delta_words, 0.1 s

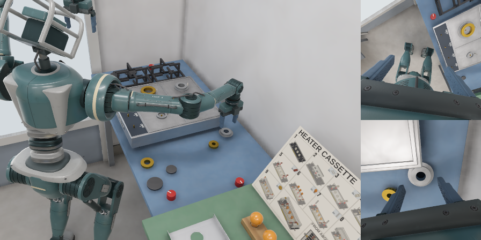R 287 991 1236, 0 100 0, 85 0 53, 70. L -403 604 1379, 0 100 0, 97 0 -25, 110. Base. Camera 1066, 3 62 78, 100 -6 0

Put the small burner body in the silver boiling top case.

R down 17 away 2 ccw 1 L right 0 B500500500
